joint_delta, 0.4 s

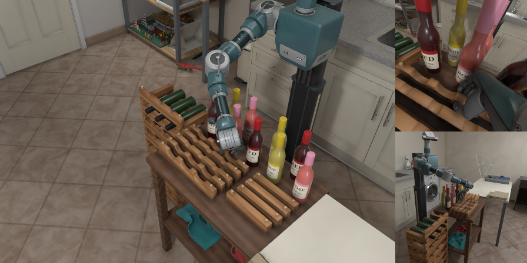R joints 73 -2 -107 55 100 -102 -118, 470 14 57, 13 -38 -92, -99 -10 -9, 28, tips 15 25 124, 21 68 125, 4 69 125, -12 69 122, -27 71 109. Torso joints 731. Base. Camera 1256 784 1146, -48 -57 -67, -76 65 -1

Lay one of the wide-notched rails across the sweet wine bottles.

R485501519494476492498501t500500500i500501500m500500500r500500500l500500500 B500500500
